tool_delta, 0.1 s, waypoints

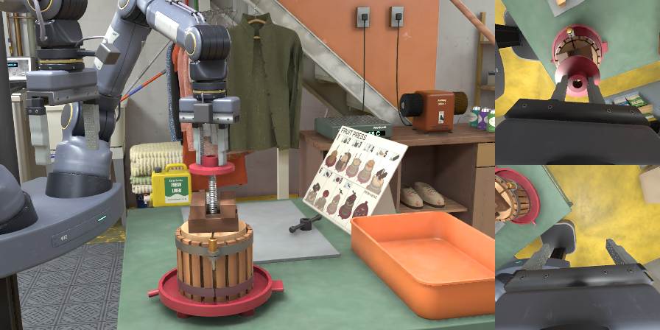R -276 161 859, 0 100 0, -34 0 -94, 110. L -76 230 1105, 0 100 1, 95 0 -30, 36. Base. Camera 1314, 0 22 98, 100 2 0

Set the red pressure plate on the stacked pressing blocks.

R500500500500500500500 L499501511500499500490 B500500500
